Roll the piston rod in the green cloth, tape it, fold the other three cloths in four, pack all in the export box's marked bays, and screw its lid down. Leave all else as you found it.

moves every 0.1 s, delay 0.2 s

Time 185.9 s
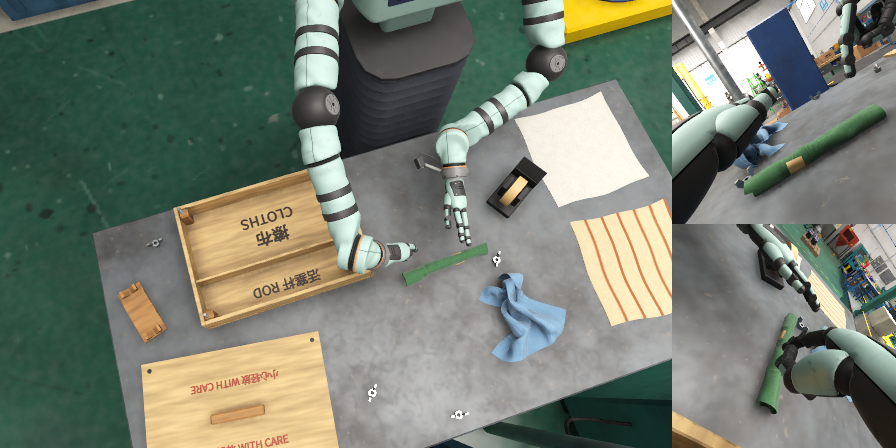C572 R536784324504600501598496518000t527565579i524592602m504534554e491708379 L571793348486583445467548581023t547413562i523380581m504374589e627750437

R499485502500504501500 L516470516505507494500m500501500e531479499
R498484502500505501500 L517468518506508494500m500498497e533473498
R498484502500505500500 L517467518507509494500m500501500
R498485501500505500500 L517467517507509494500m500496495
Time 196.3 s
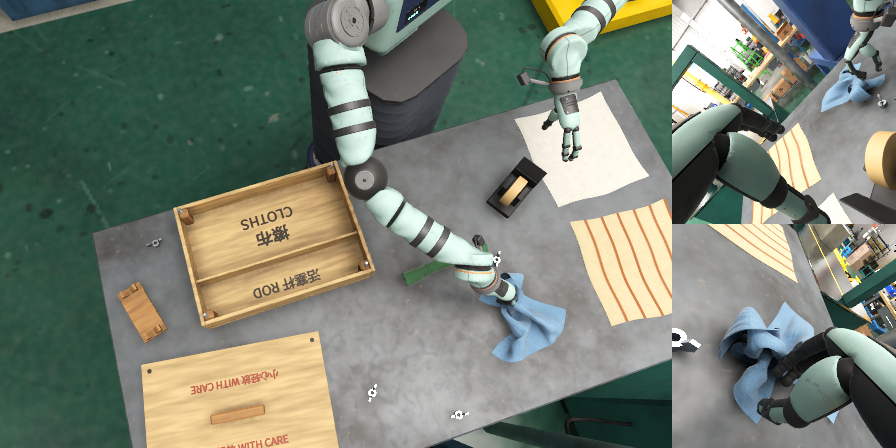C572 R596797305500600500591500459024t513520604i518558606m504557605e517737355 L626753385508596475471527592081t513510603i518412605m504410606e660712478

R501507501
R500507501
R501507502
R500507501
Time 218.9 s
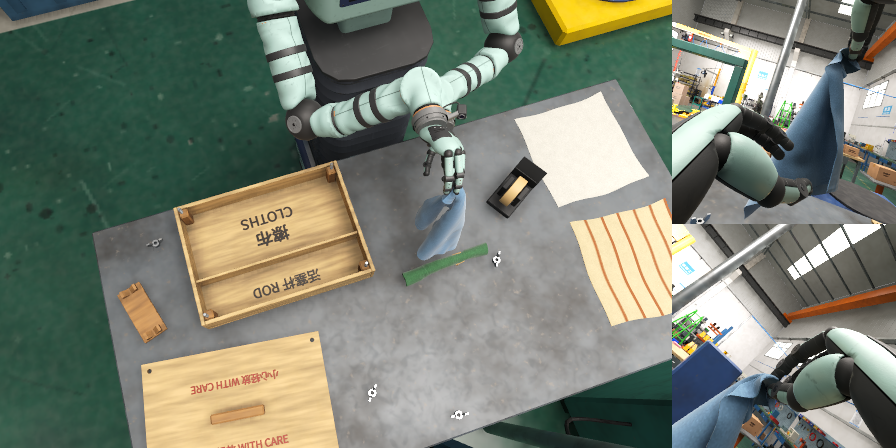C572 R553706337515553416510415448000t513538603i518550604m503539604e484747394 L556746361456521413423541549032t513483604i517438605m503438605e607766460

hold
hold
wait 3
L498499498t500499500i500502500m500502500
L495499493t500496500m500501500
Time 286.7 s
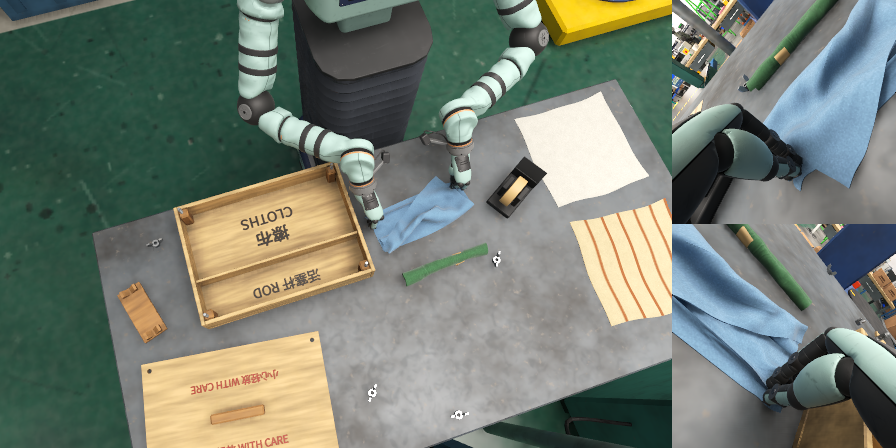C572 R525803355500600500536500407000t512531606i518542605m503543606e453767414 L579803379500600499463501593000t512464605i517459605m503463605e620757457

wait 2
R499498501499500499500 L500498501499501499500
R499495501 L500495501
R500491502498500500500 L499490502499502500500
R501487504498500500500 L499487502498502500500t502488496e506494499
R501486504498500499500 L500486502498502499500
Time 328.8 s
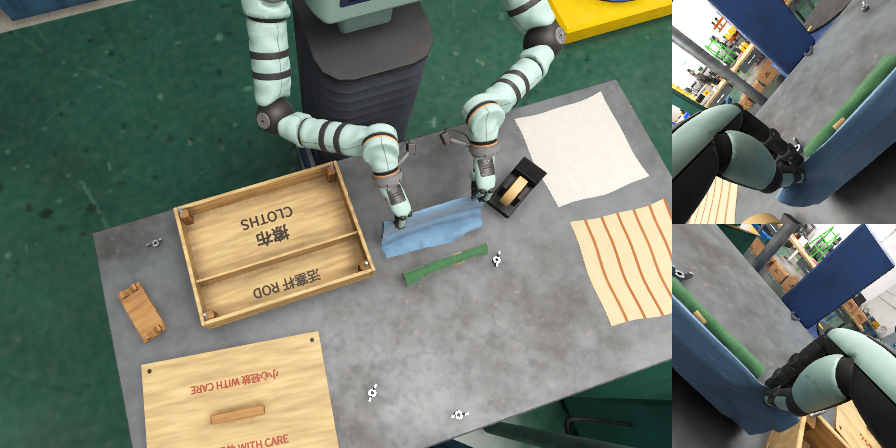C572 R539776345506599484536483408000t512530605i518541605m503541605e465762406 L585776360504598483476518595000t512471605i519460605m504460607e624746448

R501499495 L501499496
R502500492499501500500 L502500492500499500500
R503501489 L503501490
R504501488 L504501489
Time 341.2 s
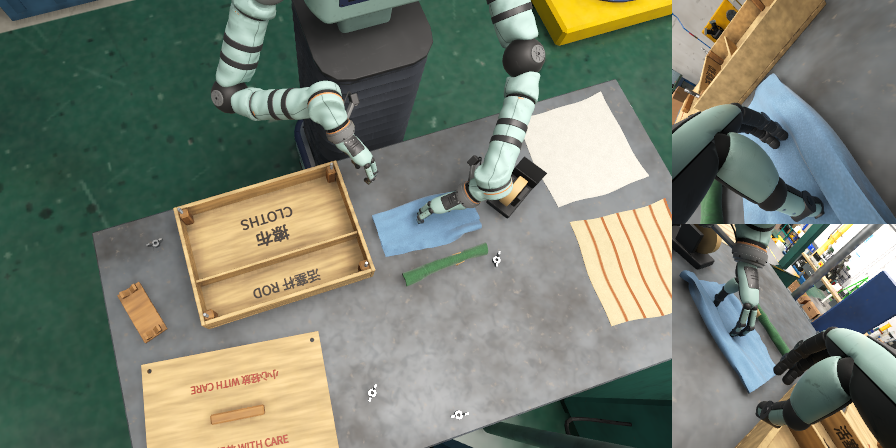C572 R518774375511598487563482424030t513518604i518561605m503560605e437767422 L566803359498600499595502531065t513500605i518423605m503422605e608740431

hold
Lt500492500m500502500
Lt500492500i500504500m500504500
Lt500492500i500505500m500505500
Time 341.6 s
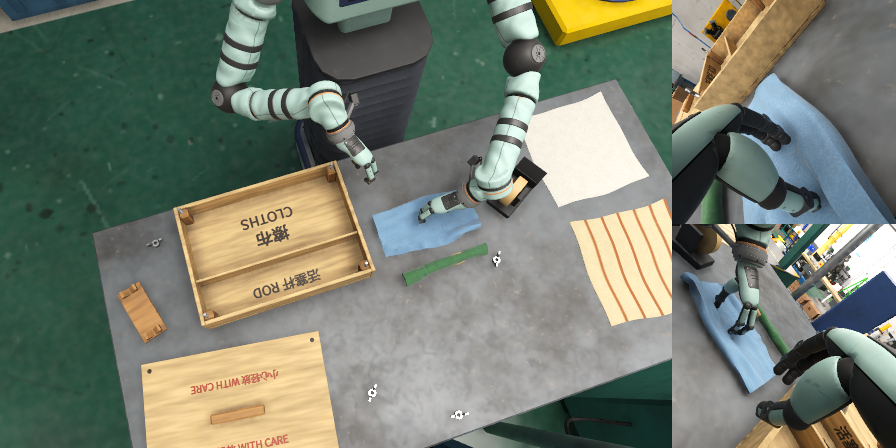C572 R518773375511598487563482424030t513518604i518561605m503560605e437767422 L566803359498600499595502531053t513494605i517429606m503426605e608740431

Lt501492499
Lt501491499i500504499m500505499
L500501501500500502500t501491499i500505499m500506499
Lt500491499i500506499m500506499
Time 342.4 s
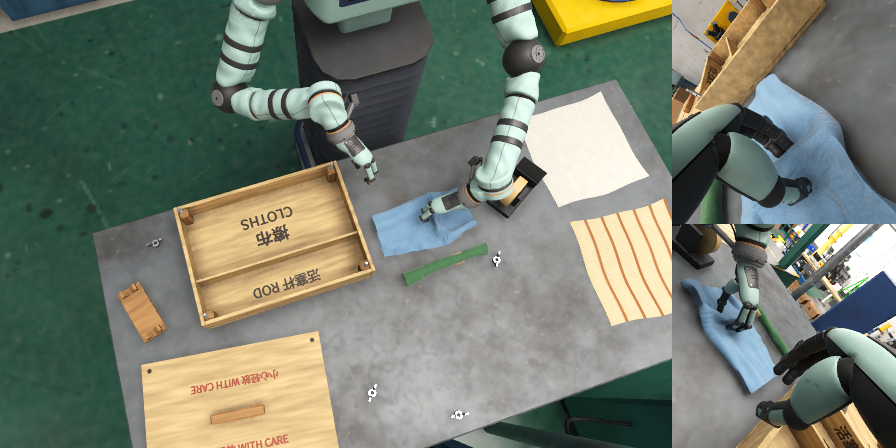C572 R518773375511598487563482424030t513518604i518561605m503560605e437767422 L566803359497600499595503531029t513480604i517440605m503437605e608740431

L500500502499500501500t500496500i500504500m500504500
Lt500496500i500503500
Lt500496499i500504499m500504499
Lm500503500
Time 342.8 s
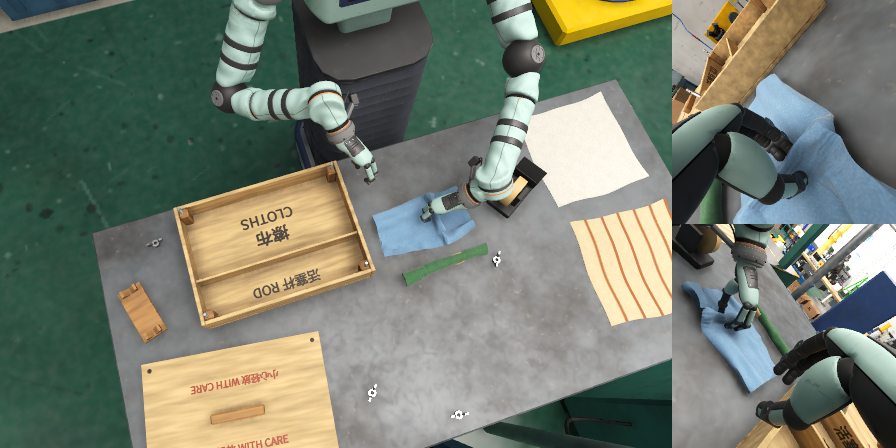C572 R518773375511598487563482424030t513518604i518561605m503560605e437767422 L566803359496600499595504531019t513475603i517445605m503442605e608741432

Lt500499500i500501500
Lt500502501
Lt500503502i500498501
hold
Lt500503501
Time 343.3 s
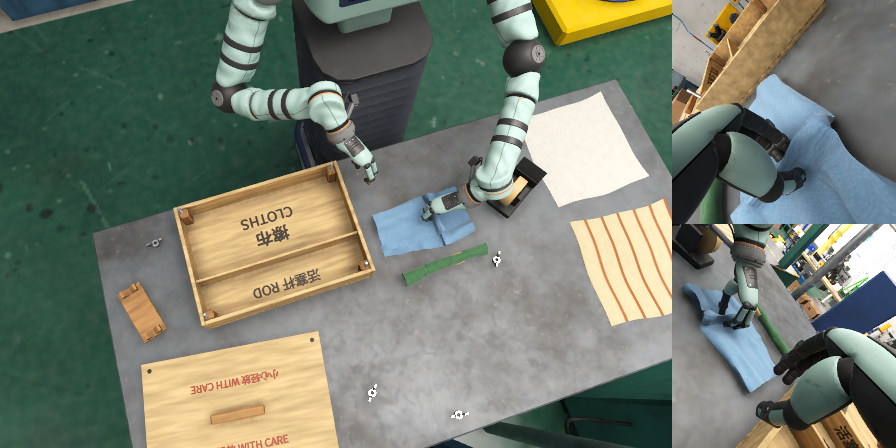C572 R518773375511598487563482424030t513518604i518561605m503560605e437767422 L566803359496600498595505531015t513473603i517446605m503445605e608741432

L501500501500500501500
hold
Lt500504501
hold
hold
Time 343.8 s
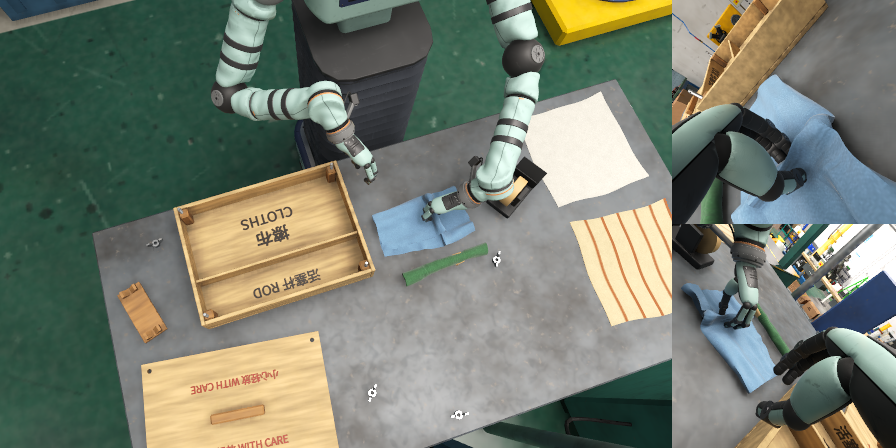C572 R518773375511598487563482424030t513518604i518561605m503560605e437767422 L566803359495600499595505531015t513473603i517446605m503445605e608741432

L501501501500500498500
L501501501501500496500m500500501
hold
hold
L501501502t499503501
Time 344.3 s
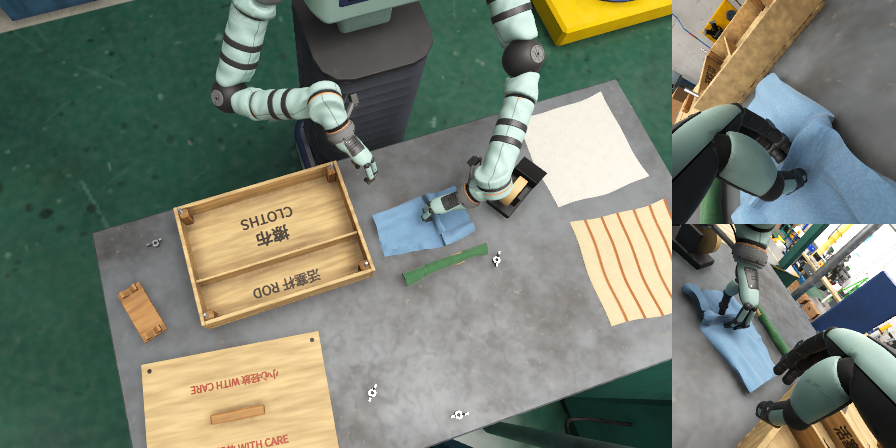C572 R518773375511598487563482424030t513518604i518561605m503560605e437767422 L566803359498600499595502531016t514474604i517445605m503445605e607740431

Lt499501500i500501500m500501500
Lt500497499i500504499m500502499
L502501502t500494498i500506499m500503499
Lt500494499
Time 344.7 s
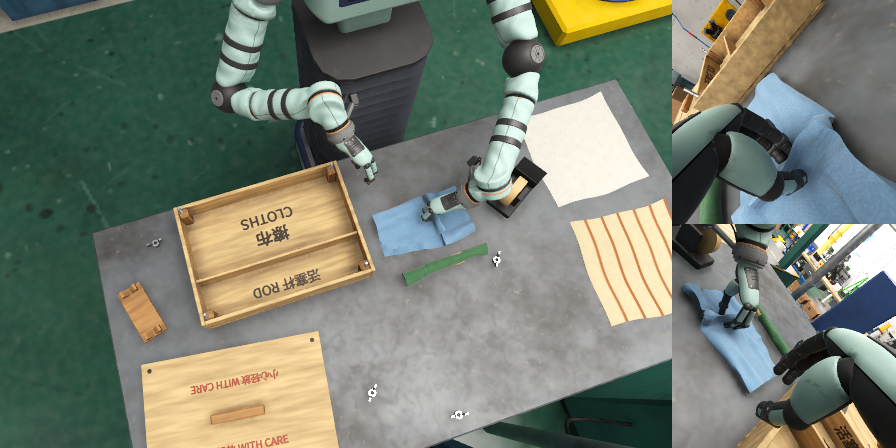C572 R518773375511598487563482424030t513518604i518561605m503560605e437767422 L566803359498600499595502531015t513474603i517447605m503446605e608740431

L502501502
L502500502m500501500
L503500502t500497499i500503499m500502500
hold
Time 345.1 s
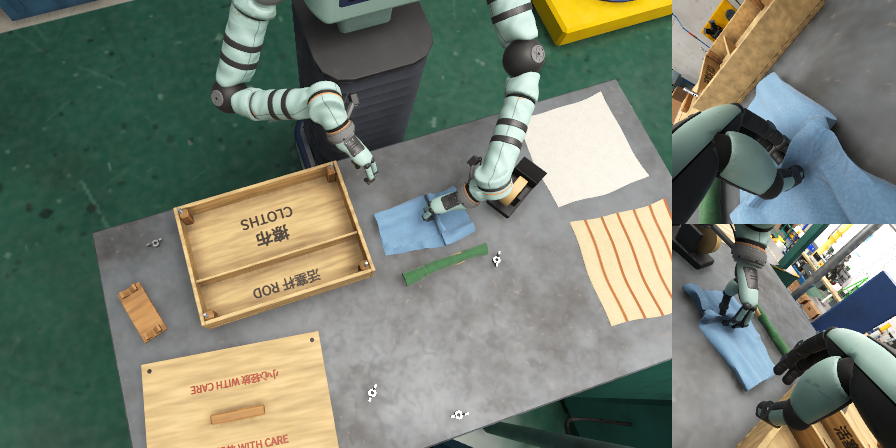C572 R518773375511598487563482424030t513518604i518561605m503560605e437767422 L566803359498600499595502531007t513469603i517450604m503448604e608740431

Lt501497499
L502500502
Lm500501500
L502500502
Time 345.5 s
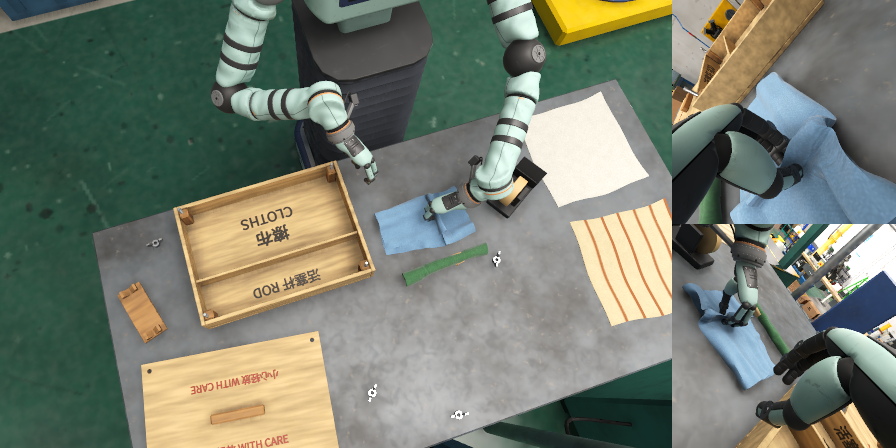C572 R518773375511598487563482424030t513518604i518561605m503560605e437767422 L567803359498600499595502531005t513468602i517451604m504450604e608740431

L503500502i500503500
hold
hold
L502500502t500497500m500501500
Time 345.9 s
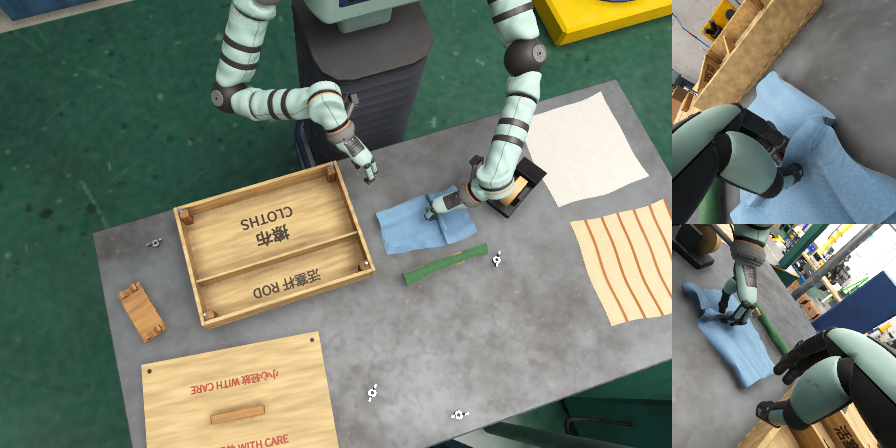C572 R518773375511598487563482424030t513518604i518561605m503560605e437767422 L567803359498600499595502531004t513468602i517452604m504450604e609740432

hold
Li500503499m500502500
Lt500497499
Lt500496499i500504499m500502500
L501500501
hold
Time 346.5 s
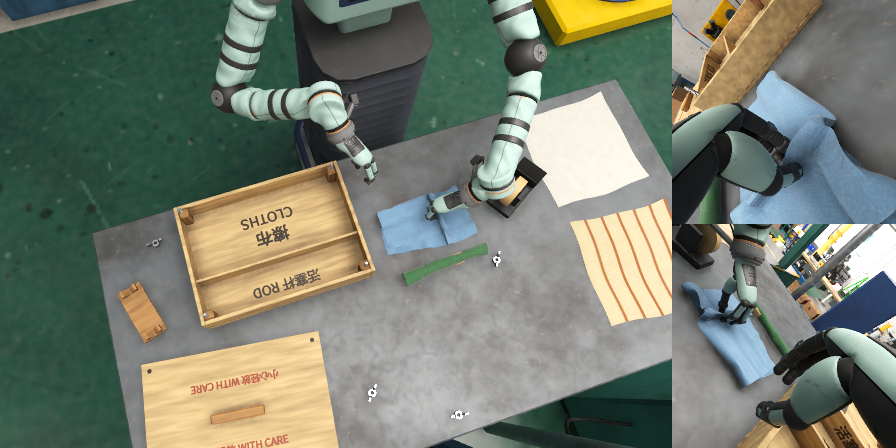C572 R518773375511598487563482424030t513518604i518561605m503560605e437767422 L568803359498600499595502531002t513467603i518452604m504451604e609740432

Lm500502500
Lt500496499i500504499
hold
Lt500495499
L501498502m500502499
L500495502
L499491501i499505498m500503499
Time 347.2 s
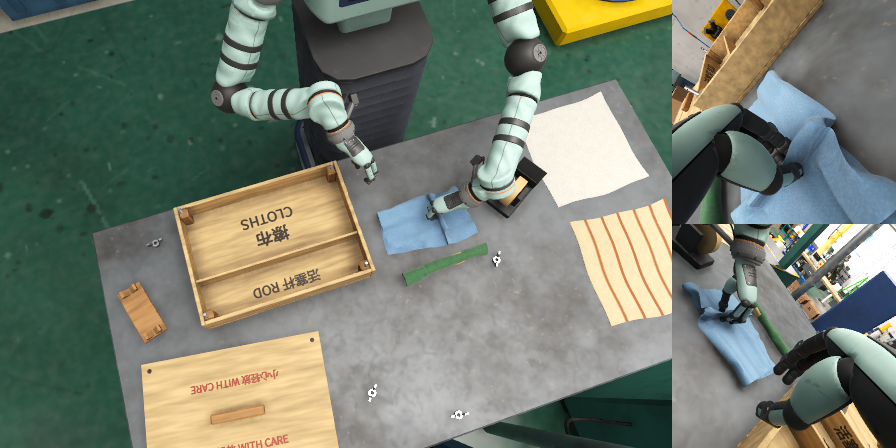C572 R518774375511598487563482424030t513518604i518561605m503560605e437767422 L568803359498600499595502531002t513467603i518453605m503452605e609740432

L499487501t500495498
L500486501
L499487501
L499487501
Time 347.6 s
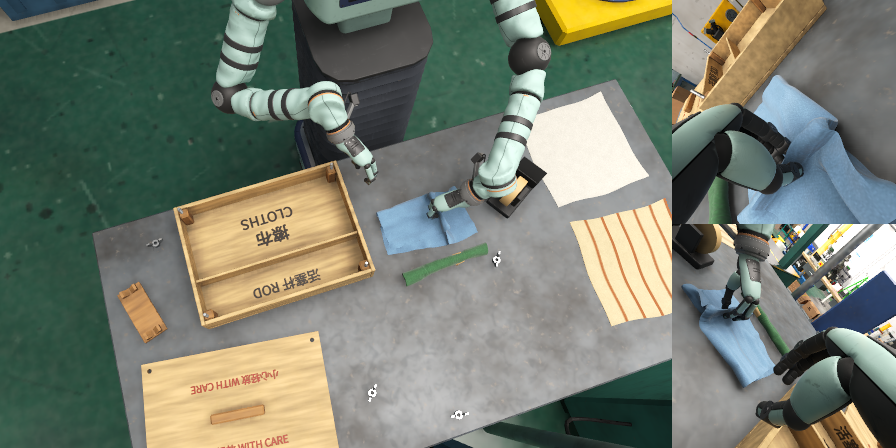C572 R518773374511598487563482424030t513518604i518561605m503560605e437767422 L567799359498600499595502531001t513467603i517453604m503453605e611738432

L499487501i500505499
L499487501
L499487501e503491497
L499490501t500494498
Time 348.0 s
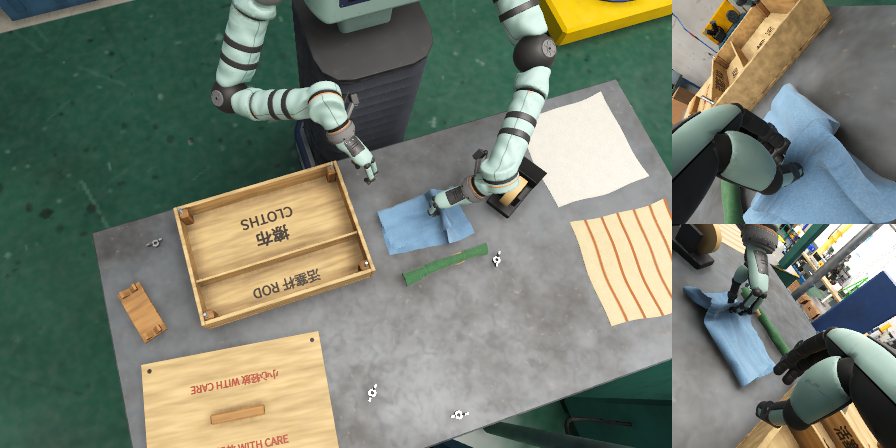C572 R518774374511598487563482424030t513518604i518561605m503560605e437767422 L567794359498600499595502531001t513467603i517454605m503453605e613736432

L499493501
hold
hold
hold
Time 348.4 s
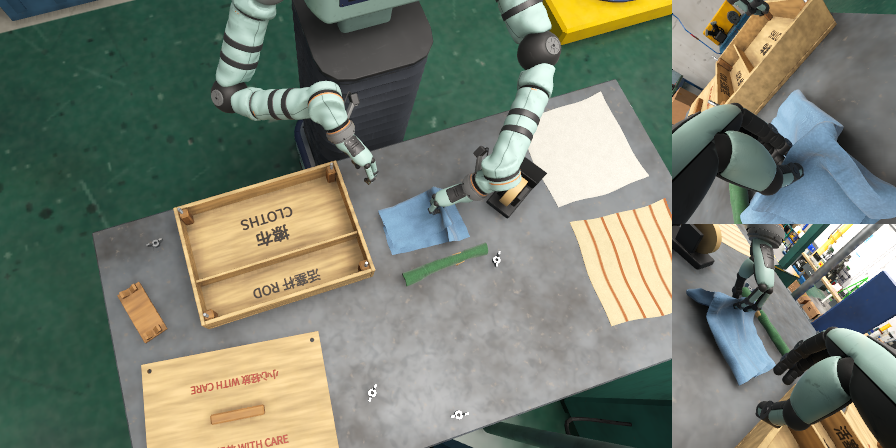C572 R518774375511598487563482424030t513518604i518561605m503560605e437767423 L567791359498600500595502531001t513467603i517454605m503453605e614734431

hold
L500501501
L501504501
L501507501
L500509501
L500510502
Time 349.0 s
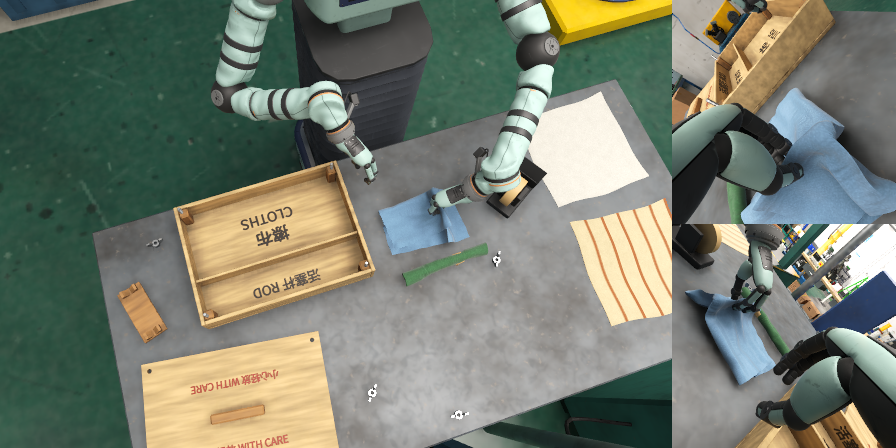C572 R518773375511598487563482424030t513518604i518561605m503560605e437767423 L567794359498600500595502531001t513467603i517454605m503453605e613735431

L501510502
L501509501
L501510501
L500510502
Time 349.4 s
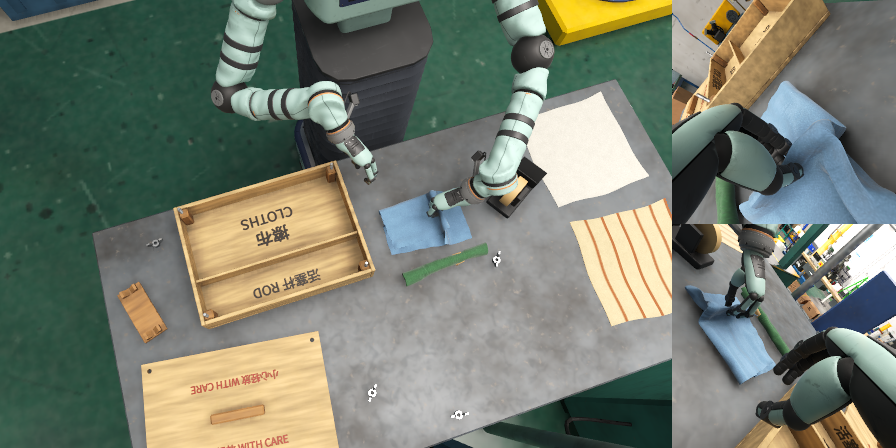C572 R518774375511598487563482424030t513518604i518561605m503560605e437767423 L567799359498600500595502531001t513467603i517454605m503453605e611738431

L500510502499500501500
L501507501
L500504501
hold
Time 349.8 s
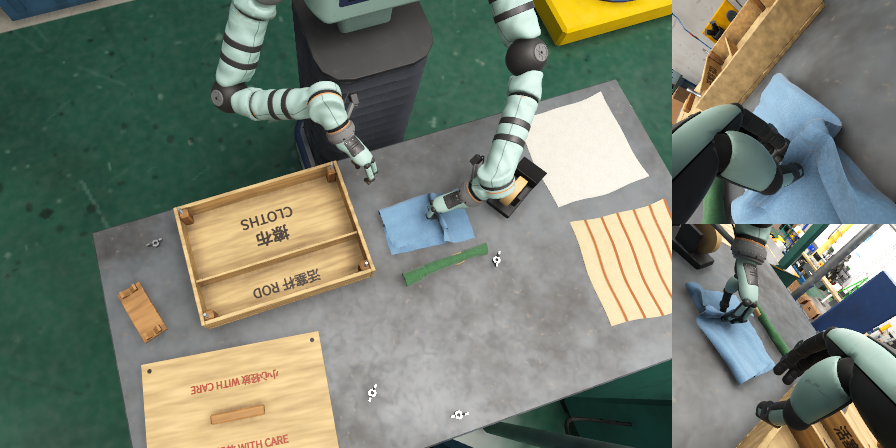C572 R518773375511598487563482424030t513518604i518561605m503560605e437767423 L567803359497600499595503531001t513467603i517454605m503453605e609740432

hold
Lm500503499
hold
Lm500502499
Lt500501500i500498500m500496500
Lt500515502i500485501m500485501
Lt500524502i500479501m500479501
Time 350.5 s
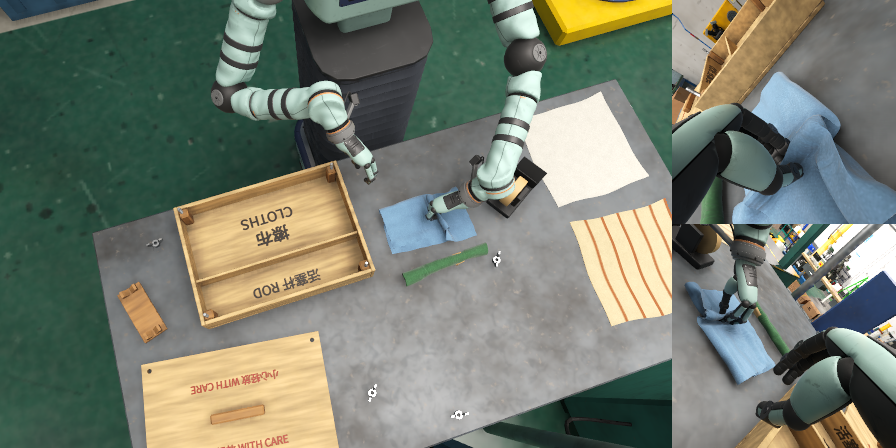C572 R518773375511598487563482424030t513518604i518561605m503560605e437767422 L567803359497600499595503531001t513467603i517454605m503453605e609740432

Lt500526501i500476500m500482500
Lt500525500i500480499m500484499
Lt500519498i500489498m500492499
Lt500515499i500498500m500497500
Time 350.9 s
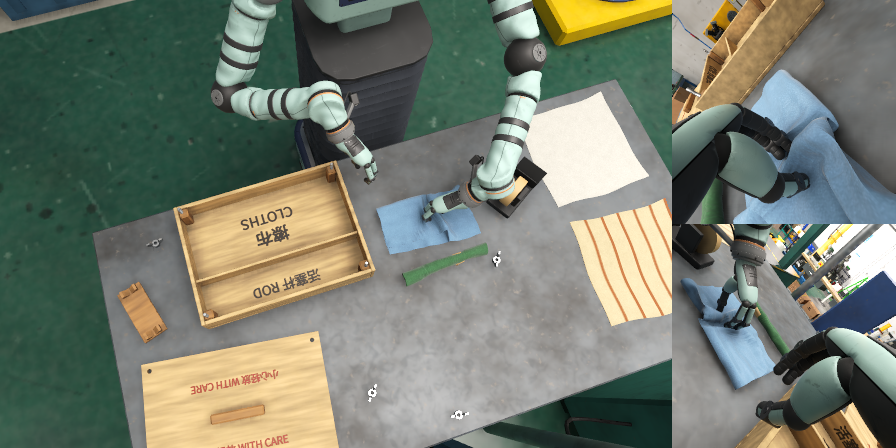C572 R518773375511598487563482424030t513518604i518561605m503560605e437767422 L567803359497600499595503531039t513485605i517433606m503433605e609740432

Li500503500
Lt500497501
Lt500488501i500505500m500502500
Lt500484500i500506500m500502500
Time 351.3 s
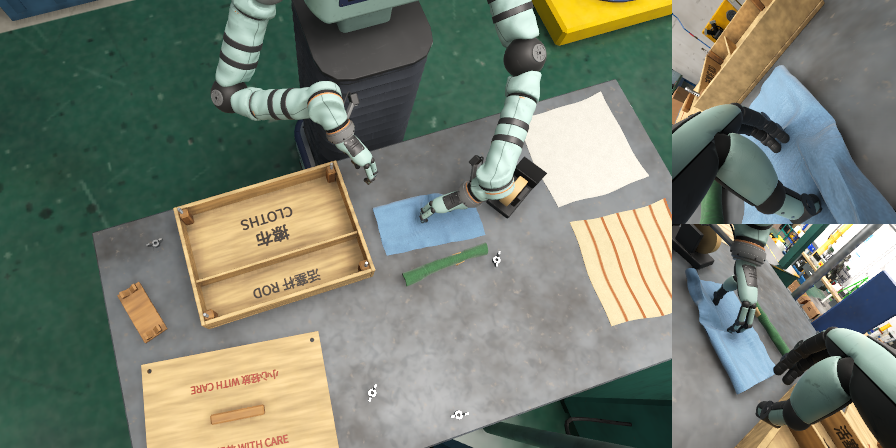C572 R518774375511598487563482424030t513518604i518561605m503560605e437767422 L567803359498600499595502531058t513499604i517428605m503429605e609740432

L500501501
L499501501t501488500i500504500m500503500
Lt501493500i500503500m500504500
Lt501496500
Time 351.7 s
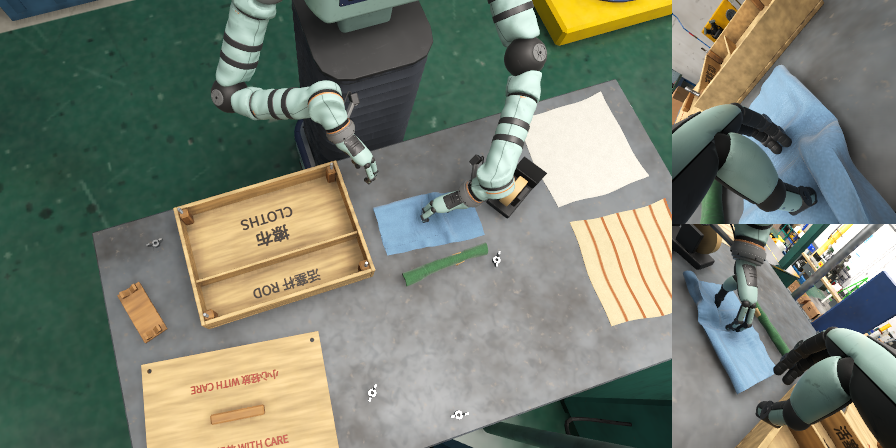C572 R518773375511598487563482425030t513518604i518561605m503560605e437767422 L567803359498600499595502531043t512488604i517434605m503430605e609740432

L499501501500500500500m500503500
Lt500499500
Lm500502500
L499501502
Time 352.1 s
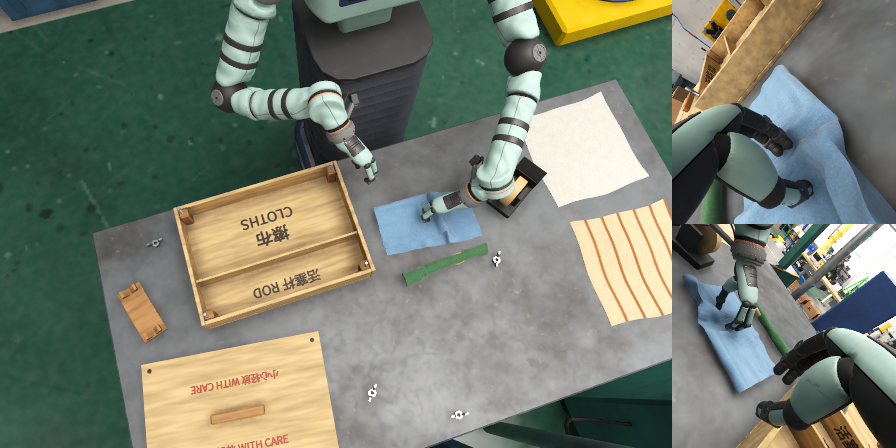C572 R518773375511598487563482424030t513518604i518561605m503560605e437767422 L567803359498600499595502531036t513484604i517436605m503434605e608740431

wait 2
L499501501t501499500
hold
Lt501499500
hold
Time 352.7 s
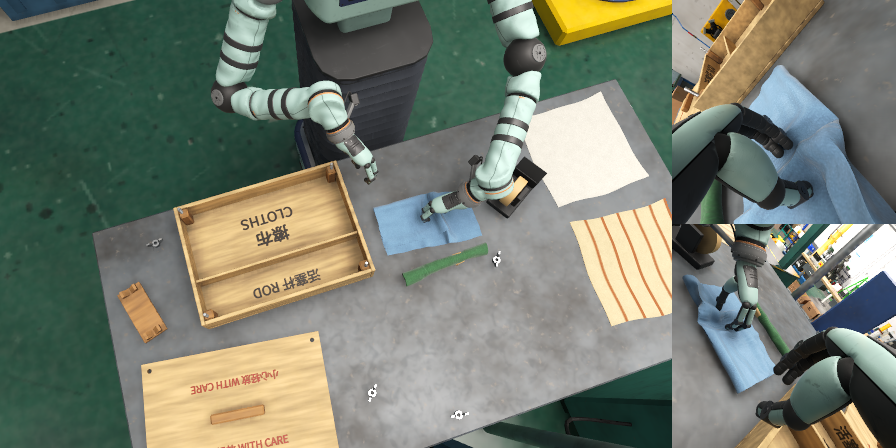C572 R518773375511598487563482424030t513518604i518561605m503560605e437767422 L566803359498600499595502531037t512486604i517436605m503436605e608740431

hold
Lt500501500i500498500m500498500
Lt500507501i500492501m500492501
Lt500515501i500485501m500485501
Lt501517500i500484500m500485500
Lt501517499m500487499
Lt501513498m500490498
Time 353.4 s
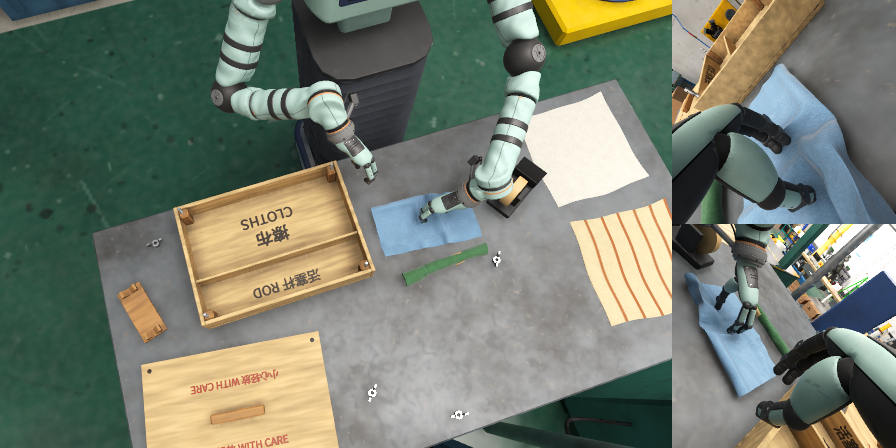C572 R518773375511598487563482424030t513518604i518561605m503560605e437767422 L566803359498600499595502531058t512495605i517424606m503424606e608740431

Lt501510499
Lt501507499
Lm500501500
Lt501500500i500501500m500502501
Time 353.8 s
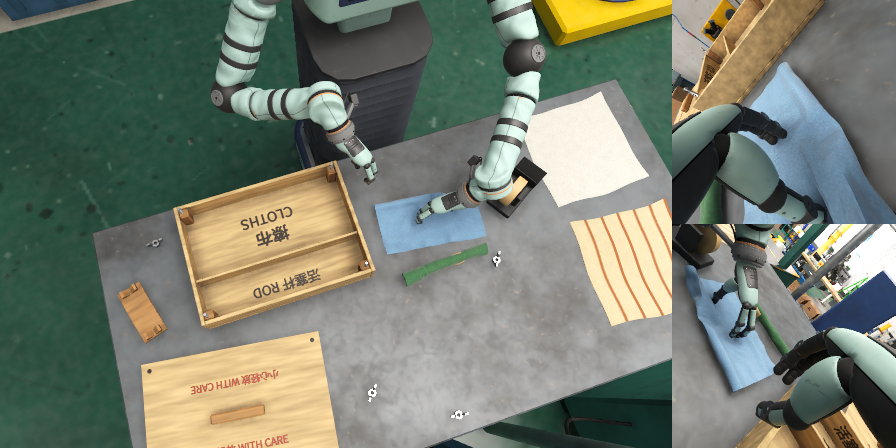C572 R518773375511598487563482424030t513518604i518561605m503560605e437767422 L566803359498600499595502531078t513507604i517419605m503415604e608740431

Lt500491502i500504501m500504501
Lt500484503i500508501m500506501
Lt500482503i500509501
hold
Lt501490501i500503500
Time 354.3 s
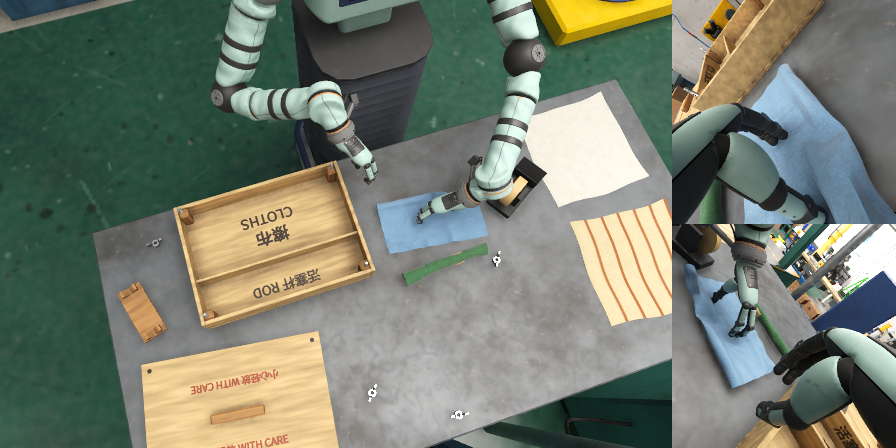C572 R518773375511598487563482424030t513518604i518561605m503560605e437767422 L566803359498600499595502531069t512503605i517423606m503419605e608740431

Lt501495500i500499500
Lt501499499i500497499
Lt501500499i500496499m500499500
Lt501501500
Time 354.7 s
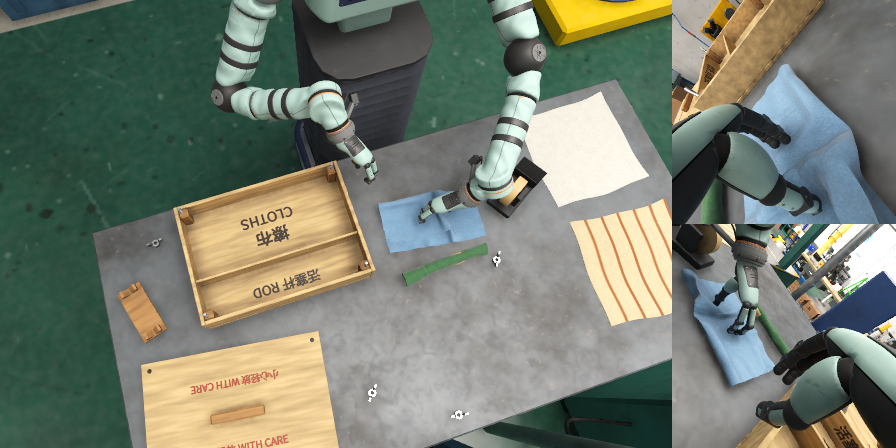C572 R518773375511598487563482424030t513518604i518561605m503560605e437767422 L566803359499600499595501531061t512497606i517427606m503421605e608740431

Lt501499500i500499500m500501500
Lt501499500
Lt501499500
L500501503500499501500t501500500
L498501505500497501500i500499500
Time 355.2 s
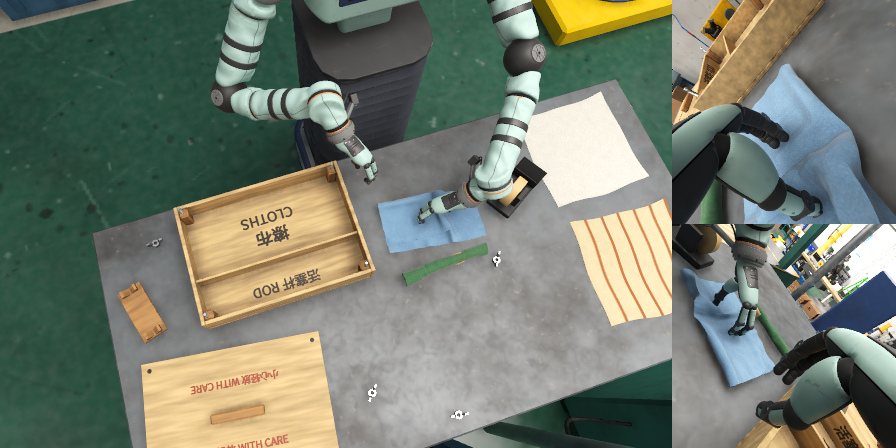C572 R518773375511598487563482424030t513518604i518561605m503560605e437767422 L566803359499600499595502531063t512499605i517425606m503422605e608740431

L496501508500494500500
L493501511500490500500
L492501513500488501500m500499500
L493501513500487501500
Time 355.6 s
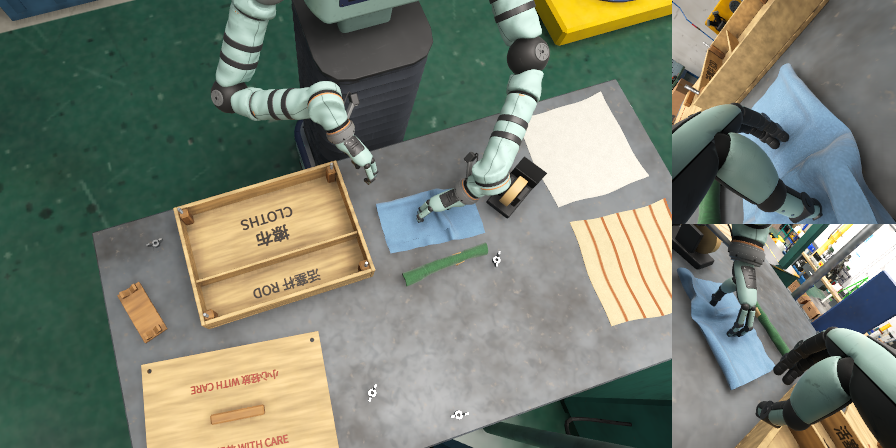C572 R518774374511598487563482424030t513518604i518561605m503560605e437767422 L564803361499600499592501540064t511500605i517424606m503422605e612740434

L493501512500486501500
L492501512500486501500
L492501512500486501500t502499500e510498506
L492501512500485501500
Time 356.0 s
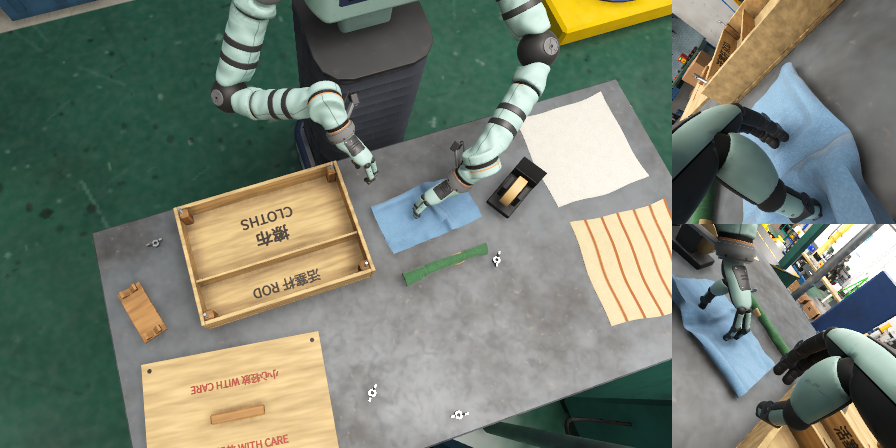C572 R518773375511598487563482424030t513518604i518561605m503560605e437767422 L561803366499600499582502557065t511500605i517424606m503421605e618740438

L493501511500485501500
L494501511500486500500
L495501510500486500500
L496501509500486501500
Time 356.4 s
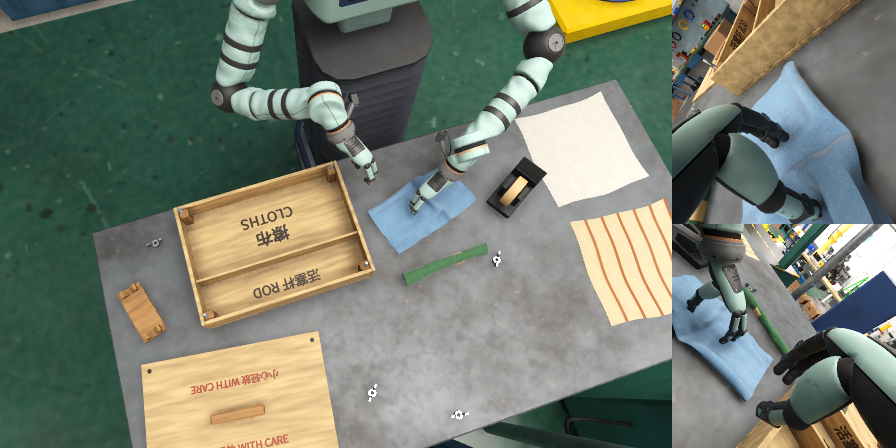C572 R518773375511598487563482424030t513518604i518561605m503560605e437767422 L558803370499600499568501574065t511500604i517424606m503421605e621741441

L496501509500486501500
L496501508500485500500
L497501507499485500500
L498501507499485500500
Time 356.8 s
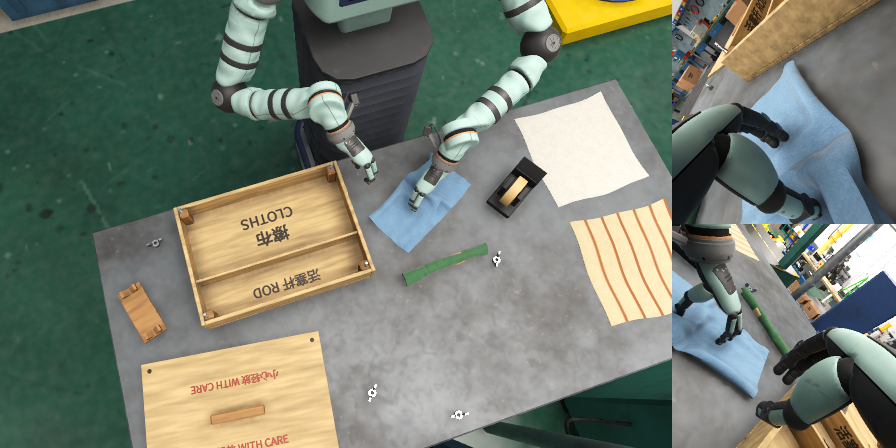C572 R518773375511598487563482424030t513518604i518561605m503560605e437767422 L557803373499600499550501586065t511500604i517424606m503420605e620746445

L498501508500486500500
L498500507500486500500
L498500507499485501500
L498500506499485501500
